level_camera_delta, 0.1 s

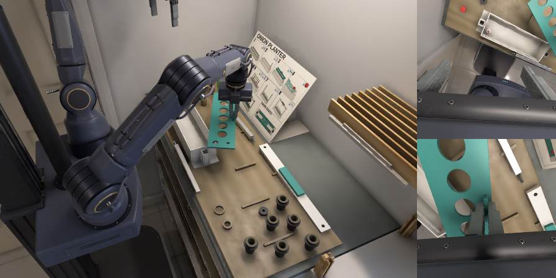R 90 694 862, 0 100 -1, 100 0 -8, 5. L -150 420 1046, 0 100 0, 66 0 -75, 110. Base. Camera 854, 0 69 73, 100 0 0

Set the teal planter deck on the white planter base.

R487499503500520500495 L500500500 B500500500
